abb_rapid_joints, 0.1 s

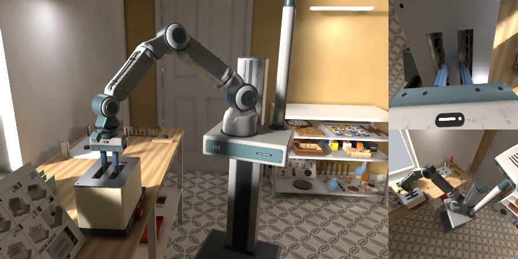R joints 47 48 19 88 -19 47 140, 533 -332 183, 0 0 -100, 32 -95 0, 26. Torso joints 598. Base. Camera 1325 303 623, -89 -36 -29, -38 92 1
MoveAbsJ [47.3,47.8,18.5,87.9,-18.7,47.4,139.6], vmax, fine, tool0;
g_MoveTo 25.5;
Set_torso [598.3];
Set_base [0.0,0.0,0.0];

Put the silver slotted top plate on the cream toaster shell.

MoveAbsJ [47.2,47.9,18.5,87.9,-18.7,47.4,139.6], vmax, fine, tool0;
g_MoveTo 41.5;
